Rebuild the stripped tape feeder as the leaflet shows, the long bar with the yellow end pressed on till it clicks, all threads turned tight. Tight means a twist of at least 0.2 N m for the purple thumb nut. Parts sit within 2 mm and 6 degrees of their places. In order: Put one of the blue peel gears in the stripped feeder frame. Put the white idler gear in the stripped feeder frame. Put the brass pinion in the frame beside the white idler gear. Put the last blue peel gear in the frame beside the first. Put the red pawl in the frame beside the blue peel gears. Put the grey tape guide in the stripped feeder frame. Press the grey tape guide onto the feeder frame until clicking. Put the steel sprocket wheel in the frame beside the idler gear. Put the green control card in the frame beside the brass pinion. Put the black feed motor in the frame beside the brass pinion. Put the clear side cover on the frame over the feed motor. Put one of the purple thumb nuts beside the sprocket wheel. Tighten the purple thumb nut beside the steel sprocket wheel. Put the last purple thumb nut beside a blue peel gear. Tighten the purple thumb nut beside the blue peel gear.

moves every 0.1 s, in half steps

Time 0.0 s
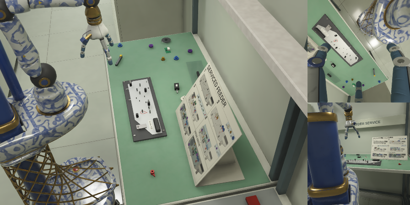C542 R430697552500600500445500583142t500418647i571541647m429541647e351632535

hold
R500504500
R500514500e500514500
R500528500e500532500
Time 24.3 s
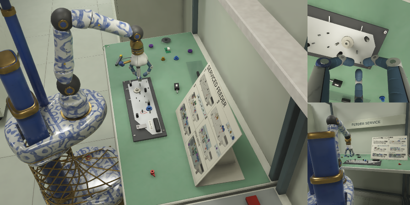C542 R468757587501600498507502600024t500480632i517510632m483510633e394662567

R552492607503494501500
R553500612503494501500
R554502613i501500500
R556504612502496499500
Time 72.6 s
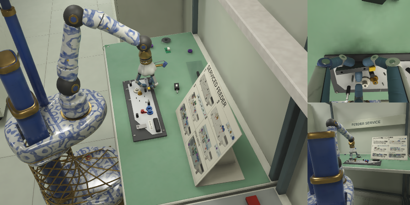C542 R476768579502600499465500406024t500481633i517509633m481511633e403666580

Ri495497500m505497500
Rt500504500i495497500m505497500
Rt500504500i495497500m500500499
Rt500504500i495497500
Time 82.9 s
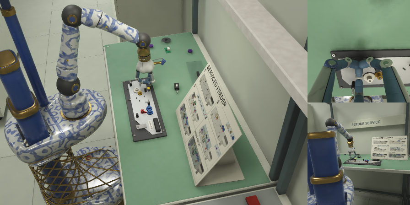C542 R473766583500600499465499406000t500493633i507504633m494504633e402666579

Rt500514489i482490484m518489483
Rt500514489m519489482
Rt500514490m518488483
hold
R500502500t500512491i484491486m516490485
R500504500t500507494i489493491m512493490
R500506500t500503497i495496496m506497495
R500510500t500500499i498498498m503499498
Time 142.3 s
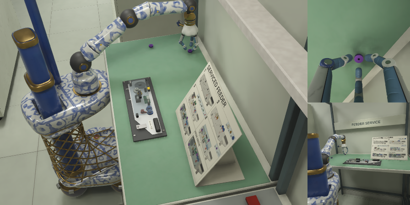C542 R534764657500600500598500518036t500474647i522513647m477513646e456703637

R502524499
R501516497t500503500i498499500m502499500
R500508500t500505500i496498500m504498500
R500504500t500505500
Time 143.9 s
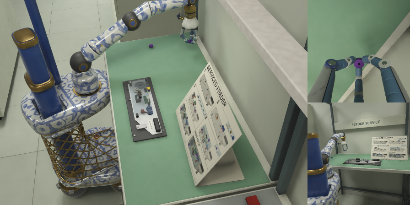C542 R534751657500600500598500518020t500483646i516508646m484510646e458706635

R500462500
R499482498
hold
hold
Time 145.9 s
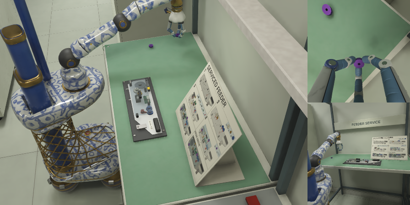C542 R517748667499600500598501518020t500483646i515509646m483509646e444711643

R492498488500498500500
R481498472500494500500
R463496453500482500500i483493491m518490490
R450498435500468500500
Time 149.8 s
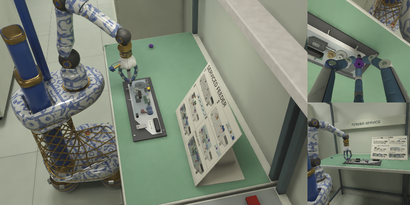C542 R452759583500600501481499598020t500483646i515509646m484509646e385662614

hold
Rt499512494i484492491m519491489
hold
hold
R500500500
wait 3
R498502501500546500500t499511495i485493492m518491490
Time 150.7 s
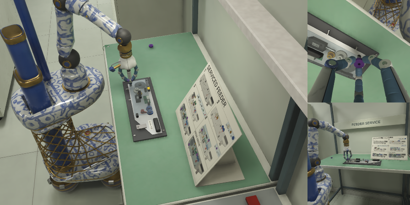C542 R452759583500600501486499599019t500483646i516509646m484510645e385662614

R498504501500594500500t499509496i487494494m516492492
R498504501500612500500t499508496i488496494m514492492
R498504501500614500500t499507497i489496495m513493493
R498504501501614502500t499507497i489497496m512493494
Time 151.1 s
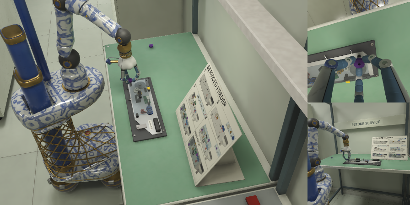C542 R452760583501600500563500577020t500483646i516509645m484510645e385662614

R499502503501614502500t499508497i488496495m514492493
R499502503501614502500t499509496i486495494m516490491
R499504503501614502500t499509496
R499504503501614502500t499508496i487496494m514491492
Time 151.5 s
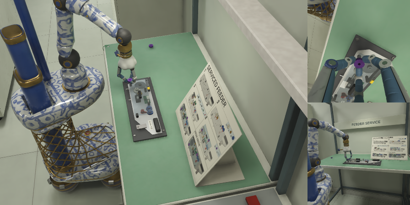C542 R452760584499600501600501504020t500483646i516509646m484510645e385662614

R499502503501614502500t499508496m513492493
R499504503499614503500
R501504502499614503500t499508496i486495494m515491492
R501502502501614502500t499509496i485494493m517489491
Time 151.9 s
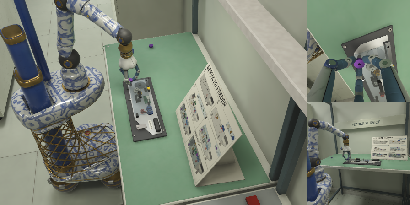C542 R452760584499600501569502427020t500483645i516509646m484510645e386663615

R501504502500616500500t499510495i484494492m518489490
R501504502500614500500t499511495i483494492
R501502502501614502500t499511495m517489490
R502504499501614502500t499511495
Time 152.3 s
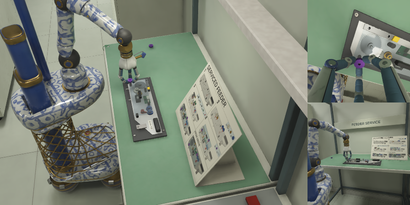C542 R452760584499600502501502400020t500484645i516509645m484510645e387663615

R502504499501614502500t499510495
R500502500501614502500t499510495
R500504500499614503500t499510495
R500504500498614501500
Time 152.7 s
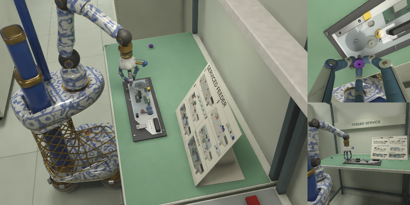C542 R453760584500600503426502433020t500483645i516509645m484510645e387663615

R500502500500614500500t499508497i487496495m514491493
R499502498501614502500t500503499i495498498m505497498
R499504498501606502500t500499500i501500500m499500500
R500504500500568500500i501501500m499501500
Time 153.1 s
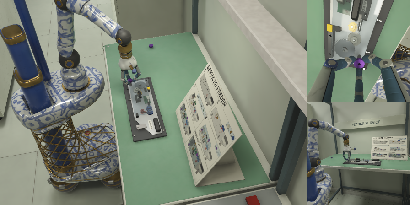C542 R453760583501600502401501515022t500482646i518509646m483511646e386663615

Rt500498500i501502500m498501500
Rt500498500i501502500m498501500
Rt500494500i504503500m495502500
Rt500493500i505504500
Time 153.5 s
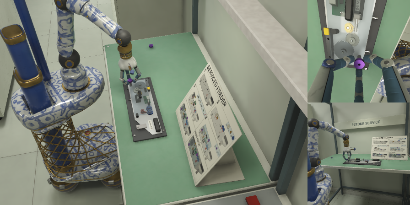C542 R453760583501600502402501520030t500478646i520511646m480512646e386663615

Rm496501501
R500498500500494500500t500497501i502502501
R500498500498454501500
R498498501498410501500
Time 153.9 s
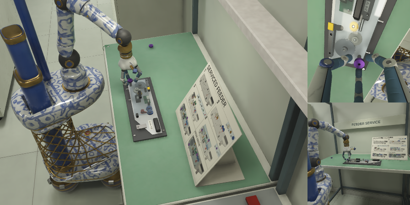C542 R453760584501600502400501506037t500474646i523514647m477513646e386663615

R498498501498390501500t500499500
R497496499500386500500
R498498501500386500500
R500498500499386498500
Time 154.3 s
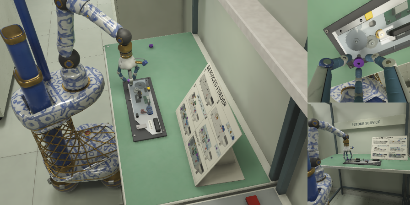C542 R452760584500600501437501422038t500473647i523514647m477513647e386663615

R500500500501386497500
R500500500502386499500
R500500500500386500500
R500500500499386498500
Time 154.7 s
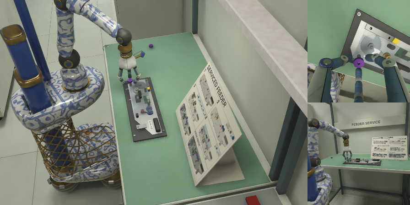C542 R452760584500600501518501402038t500473647i523514647m477513647e386663615

R500500500499386498500
R500500500500386500500
R500500500500386500500
R500500500500386500500
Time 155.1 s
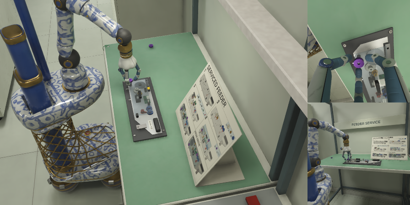C542 R452760584500600501586501449038t500473647i523514647m477513647e386662615

R500500500500386500500
R500500500500386500500
R500500500502388499500
R500500500501386497500t500503500i498498500m502499500
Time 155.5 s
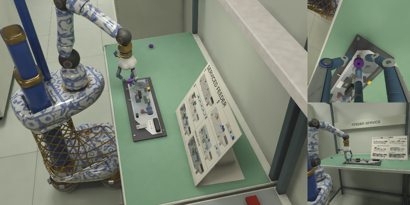C542 R452760584500600502595500532038t500473647i523514647m477513647e386663614

R500500500499386498500t500503499i496497498m504498498
R500498500499386498500t500509497i488493495m511494495
R500498500500386500500t500504500i496498500m503498500
R500500500500392500500
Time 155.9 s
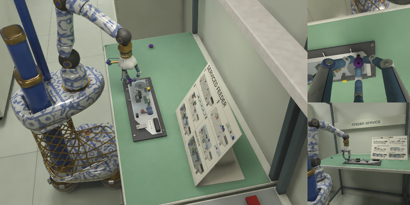C542 R452759584500600502538499592025t500479645i517510645m482510645e386662614

R500500500500434500500t500501502i505502502m496503502
R500500500500484500500t500503499i496497498m504498499
R500500500500544500500t500512495i484491492m515492493
R500500500500590500500t500519490i475486485m525486485
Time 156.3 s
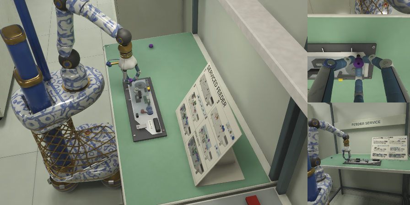C542 R452760584500600502542499591021t500481645i516509645m484510645e386663614

R500498500500610500500t500517491i478488487m521488487
R500498500499614503500t500518490i477487485m521486486
R500498500501616502500
R500498500500616500500
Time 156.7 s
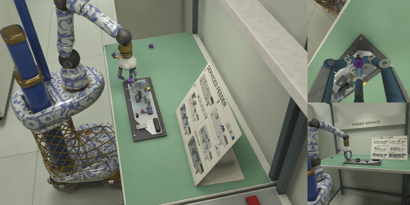C542 R452760584500600502596500527019t500482645i515509645m485510645e386663614

R499498498500614500500
R499498498501614502500
R498498501501614502500
R498498501499614503500
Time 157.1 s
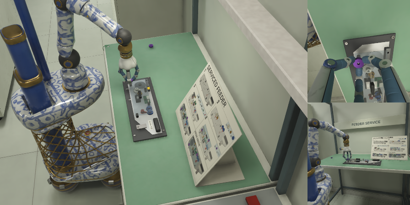C542 R452760584500600502589501454019t500482645i515509645m485510645e386663615

R498498501501614502500
R498498501500614500500m520485486
R498498501500614500500
R498498501501614502500
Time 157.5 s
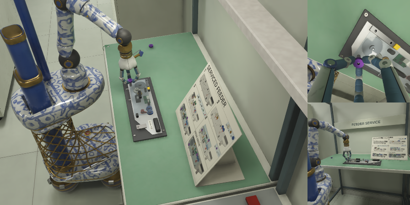C542 R452760583500600501513501401019t500482645i515509645m485510645e386663615

R498498501501614502500
R498498501501616502500
R498498501500614500500
R499498503498614501500
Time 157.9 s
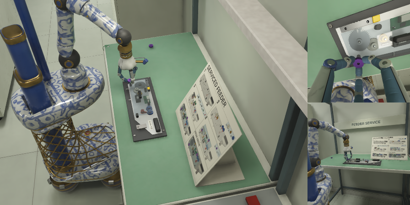C542 R452760583500600501434501425019t500482645i515509645m485509645e386663615

R499498503499614503500i478486485m520484486
R501498502501614502500t500513494i483489490m515488491
R501498502500614500500t500505498i494496497m505496497
R501498502500606500500t500499500i500501500m500501500
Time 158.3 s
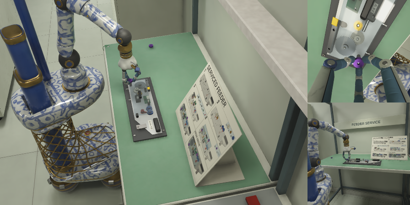C542 R452760584500600501400500501021t500481645i516509645m485510645e386663615

R501498502500566500500t500499500i501501500m499501500
R500498500500524500500t500498500i501501500m499500500
Rt500498500i501501500m498500500
Rt500496500i502502500m497501500
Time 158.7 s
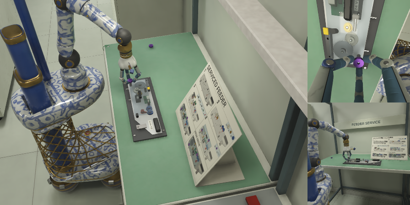C542 R452760584500600501402500521026t500479646i518510645m483511645e386663616

Rt500498499m497501499
R500500500500498500500t500498500i502501500m498501500
R500500500500466500500t500498501i503502501m497501501
R500500500500420500500t500497501i503502501m497501501
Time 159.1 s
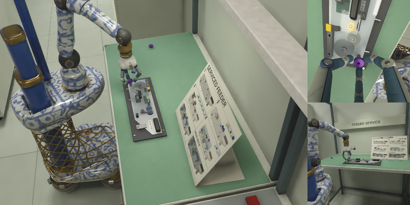C542 R452760584500600501400500502032t500476646i521512646m480513646e386663615

R500500500500394500500i503502501m497501501
R500500500500388500500
R500498500501386497500t500499500
R500498500501386497500
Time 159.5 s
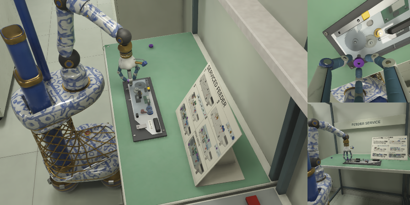C542 R452759584500600501432501427036t500474646i523513646m478513646e386663615

R500500500500386500500
R501500502500386500500i501500500m499500500
R500500500500386500500
R499500498499386498500
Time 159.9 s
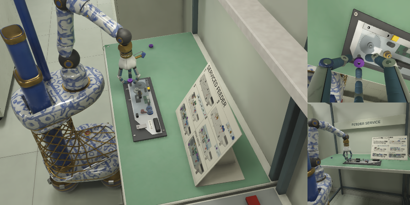C542 R452759584500600501501501400037t500473646i523513647m477513646e386663615

R500500500501386497500
R500500500502386499500
R500500500500386500500
R500500500500386500500
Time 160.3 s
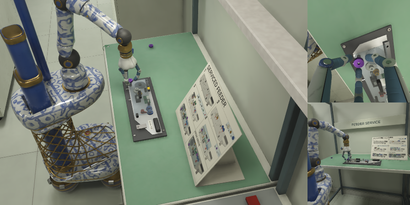C542 R452760584500600501576501435037t500473646i523513647m477513646e386663615

R500498500499386498500
R500498500499386498500
R500500500500386500500
R500500500500386500500i499500500
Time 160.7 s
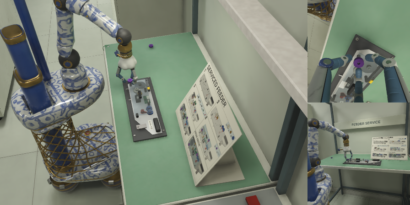C542 R452760584500600501597500526037t500473646i523513647m477513646e386662614

R500500500500386500500t500501500i498499499m502499500
R500500500499386498500t500507498i490495496m509495497
R502500499499386498500t500502500i497499500m502499500
R500500500500386500500t500503501i498499501m503498501
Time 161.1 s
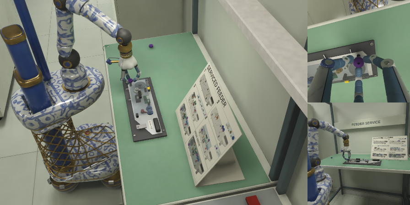C542 R452760584500600501544499590028t500477645i518511645m481511645e386662614

R500500500500420500500t500502501i500500502m501499502
R500500500500468500500t500503501i498498501m503499501
R500498500500526500500t500504499i495497498m506497498
R500500500500578500500t500512495i485491492m515491492
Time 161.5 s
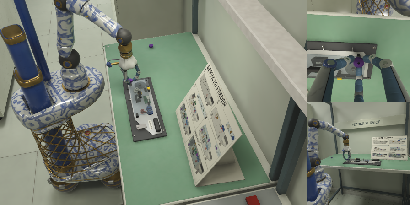C542 R452759584500600501537499593023t500480646i517510646m483510646e386663614

R500500500500606500500t500516492i479488488m521487487
R498498501501614502500t500516492
R498498501501614502500t500516492i480489488m520489488
R498498501501614502500
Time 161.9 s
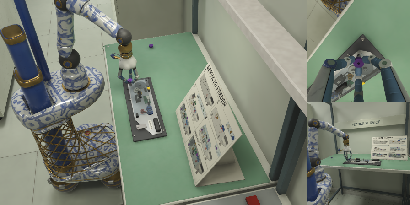C542 R452760584500600501594500534020t500482646i515509645m484509646e386663614

R498498501500614500500
R500498500500614500500t500515493i481489489
R500498500501614502500t500514493i482489489m519490489
R501498502501612502500
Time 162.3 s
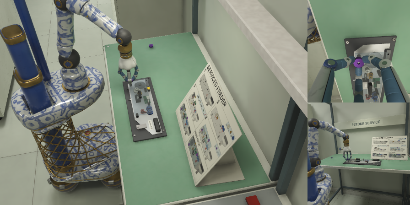C542 R452760583500600501587501451020t500482646i516508645m485509646e386663615

R499498503501614502500
R499498503500614500500i482490490m518491490
R501498502500614500500
R501498502501614502500
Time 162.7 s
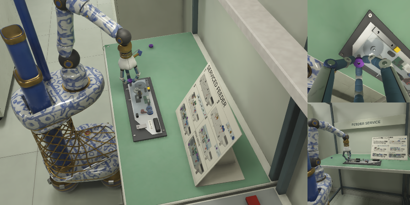C542 R452760584500600501521501402020t500482645i516509646m485509646e386663615

R501498502501614502500
R501498502500614500500
R501498502500614500500t500513494i483490490m517490490
R500498500501614502500
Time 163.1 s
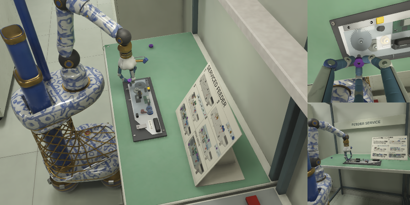C542 R452760584500600501440501420020t500482646i516509646m485509646e386663615

R502498499501614502500i483491490m516491491
R502498499498614501500t500511495i484492492m515492492
R500498500498612501500t500505498i493496497m507496497
R500498500500612500500t500499500i501500500m501500500
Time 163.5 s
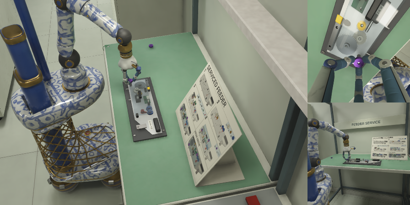C542 R452760584500600501400500493021t500481646i516509646m484509646e386663615

R500498500500580500500m499500500
R500498500500534500500t500499500i501501500m499501500
Rt500498499i501501499m498501499
R500500500t500496499i503502499m497502499
